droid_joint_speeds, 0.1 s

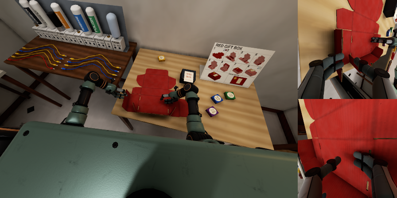R joints 13 -3 78 34 -90 91, 484 -69 31, 0 61 -79, 0 -79 -61, 30, tips 0 -24 145, 12 23 147, -12 23 147. L joints 7 25 90 66 -95 94, 452 236 97, 0 -65 -76, -1 -76 65, 23, tips 0 24 145, 12 -16 145, -12 -16 144. Torso joints 756. Base. Camera 110 10 739, 46 5 -88, 12 -99 0

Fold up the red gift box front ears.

[0.03, -0.09, 0.27, -0.09, -0.23, 0.19, 0.57, 0.000, 0.000, 0.000, 0.000, 0.000, 0.000, 0.000, 0.000, 0.000, -0.02, 0.15, -0.06, -0.05, 0.03, -0.10, 0.78, 0.000, 0.000, 0.000, 0.000, -0.014, 0.001, 0.000, -0.019, 0.000, 0.000, 0.000, 0.000, 0.00]
